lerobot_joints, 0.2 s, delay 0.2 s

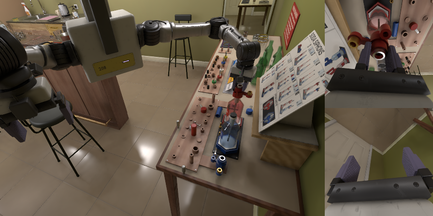R joints 121 39 -105 83 -67 97 -138, 567 -253 485, 0 0 -100, 0 100 0, 94. L joints 71 77 -72 101 86 -90 140, 462 489 253, -1 0 -100, -90 -44 1, 33. Torso joints 454. Base. Camera 957 -108 751, -71 27 -65, 43 89 -10
{"right_j1.pos": 120.5, "right_j2.pos": 39.4, "right_j3.pos": -105.4, "right_j4.pos": 83.4, "right_j5.pos": -67.4, "right_j6.pos": 97.2, "right_j7.pos": -137.6, "right_grip.pos": 100, "left_j1.pos": 71.3, "left_j2.pos": 76.6, "left_j3.pos": -72.4, "left_j4.pos": 100.9, "left_j5.pos": 85.9, "left_j6.pos": -90.4, "left_j7.pos": 139.7, "left_grip.pos": 36, "t1.pos": 454.5, "forward.pos": 0.0, "left.pos": 0.0, "turn_left.pos": 0.0}

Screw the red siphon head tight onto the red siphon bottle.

{"right_j1.pos": 120.5, "right_j2.pos": 39.3, "right_j3.pos": -105.4, "right_j4.pos": 83.4, "right_j5.pos": -67.4, "right_j6.pos": 97.2, "right_j7.pos": -137.6, "right_grip.pos": 100, "left_j1.pos": 71.5, "left_j2.pos": 76.6, "left_j3.pos": -72.2, "left_j4.pos": 101.0, "left_j5.pos": 86.0, "left_j6.pos": -90.8, "left_j7.pos": 139.6, "left_grip.pos": 26, "t1.pos": 454.5, "forward.pos": 0.0, "left.pos": 0.0, "turn_left.pos": 0.0}
